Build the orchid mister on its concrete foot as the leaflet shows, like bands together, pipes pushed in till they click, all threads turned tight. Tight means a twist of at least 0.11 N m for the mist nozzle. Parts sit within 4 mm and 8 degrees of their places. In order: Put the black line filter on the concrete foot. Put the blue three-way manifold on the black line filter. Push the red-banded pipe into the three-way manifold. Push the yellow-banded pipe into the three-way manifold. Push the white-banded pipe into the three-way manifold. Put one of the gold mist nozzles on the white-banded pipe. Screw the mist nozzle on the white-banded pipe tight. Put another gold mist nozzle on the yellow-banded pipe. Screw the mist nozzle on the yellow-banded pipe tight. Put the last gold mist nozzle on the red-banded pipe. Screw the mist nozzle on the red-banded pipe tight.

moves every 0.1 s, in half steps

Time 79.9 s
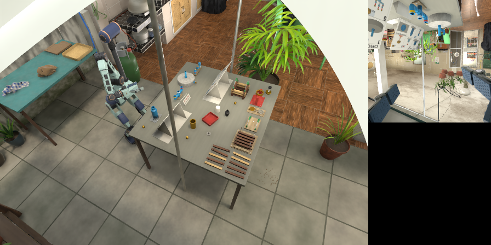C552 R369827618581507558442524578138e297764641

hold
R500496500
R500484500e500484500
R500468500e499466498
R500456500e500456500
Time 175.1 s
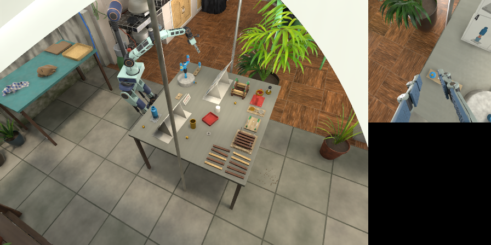C552 R510847773540591510525500403042e406775723

R500602500502492499500
R499592498500494500500
R499578498500494500500
R497560499502494499500
R499544498
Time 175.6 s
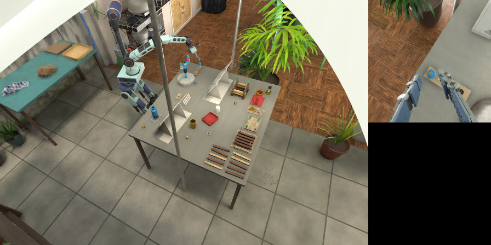C552 R510873773540591514531501405042e410782722

R500530500500498500500
R499516503
hold
hold
hold
hold
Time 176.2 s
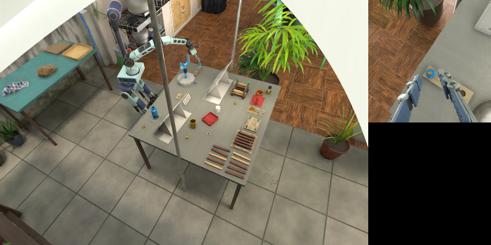C552 R510877773540591514532501405042e411783722

R508518502
R517536503499500498500
R518548505e518540505
R516546506e515540504
R511544502
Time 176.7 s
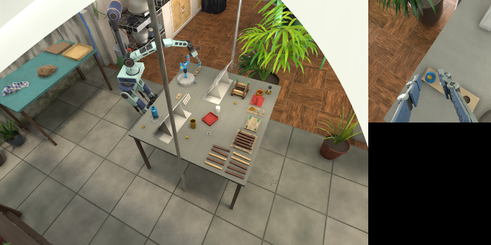C552 R514886774540591514532500405042e414792724

R506540501
R503528501501500497500
R501520502
R501516502
R500512500
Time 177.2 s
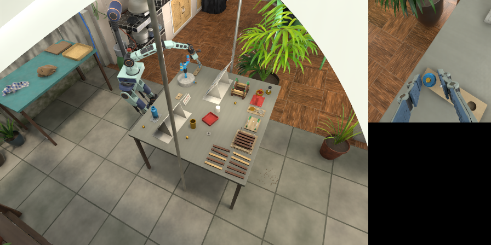C552 R515894775541590514532500405042e416796725

hold
hold
hold
R502500499500500500483
hold
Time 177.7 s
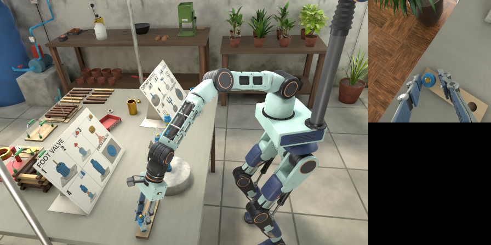C534 R449708403466590474438500579041e525610482

hold
hold
hold
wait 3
R502470499
R502436499
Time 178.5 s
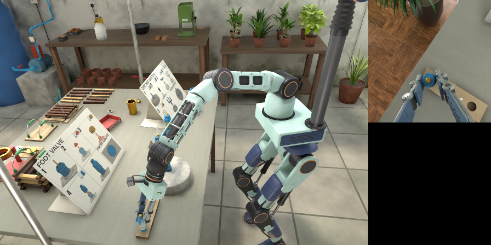C534 R449706403466590473438500579028e526608483

R501408502500502500500
R500400500499504498500
R500392500501504498500
R500392500502504499500
R500392500500506500500
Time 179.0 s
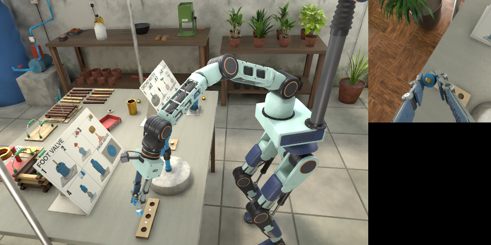C534 R449678403465590475441500581028e530596485

R500394500500506500500
R499392498500506500500
R500394500
R502396508500504500500
R506398515500506500500
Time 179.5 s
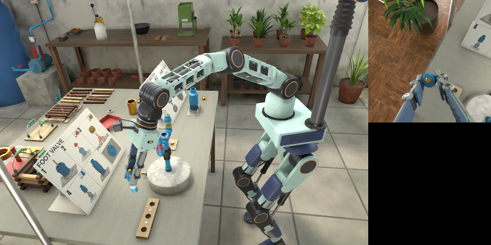C534 R449649404464590476445500584028e535590483

R509396525500508500500
R512402536500508500500e512472515
R517412554500506500500
R519424570500506500500
R526438582500508500500
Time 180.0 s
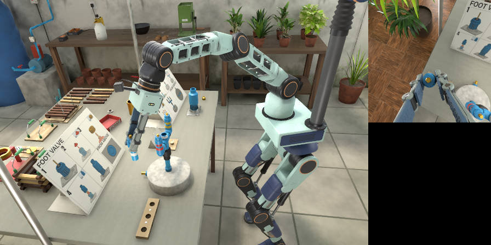C534 R453623416462590478451500587028e541578491

R530458589501508498500
R530474596501506498500
R531486601501504498500
R534496603501506498500
R534502603501506498500
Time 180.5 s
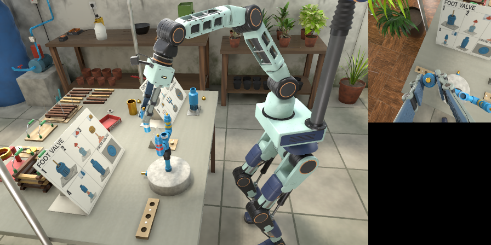C534 R461617442461590481456500590028e556560512

R531508601501506498500
R531514601500506500500
R529528594500506500500
R525540578501506498500
R515552548501506498500
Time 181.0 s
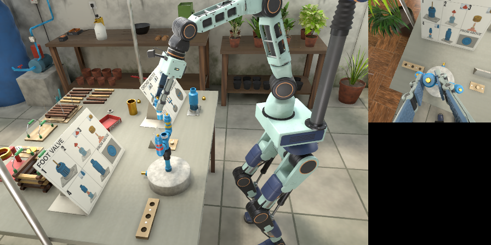C534 R469621466460590482460500592028e574551522

R505558519
R501548504502502499500
R499534498
R501518498
R500506500
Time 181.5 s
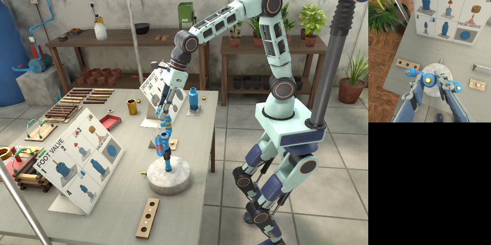C534 R470634470460590484463500593028e574551522

hold
hold
R500522500501502502490
R502544499
R499548498501500502500
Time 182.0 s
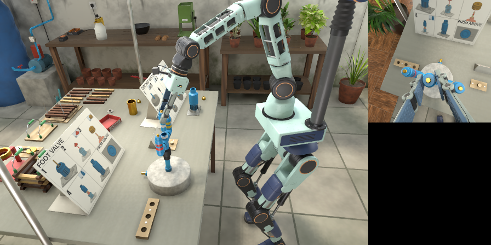C534 R470640470459590484463500593028e573552522

R500538500
R502528499e487504506
R500518500
R501512502
hold
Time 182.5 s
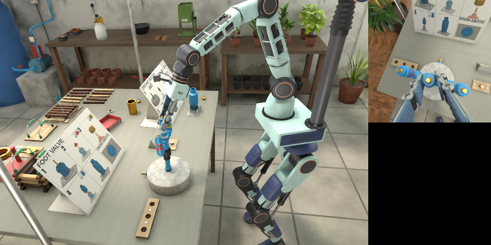C534 R470646470459590484463499593027e571552522

R502500499502500499500
hold
hold
hold
R501504502
R501508502
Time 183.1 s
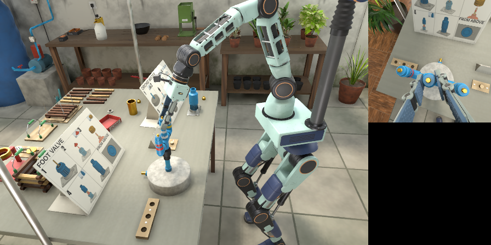C534 R470646470459590485463499593028e570552522

R501512502
R502512501
R502510501
R501514502
R501520502
